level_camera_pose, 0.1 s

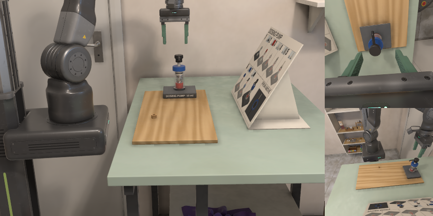R 41 245 1569, 0 100 0, -100 0 6, 70. Camera 475, -1 31 95, 100 3 0
R510561642500600500400500506070

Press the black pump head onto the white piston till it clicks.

R508559640500600500400500506070
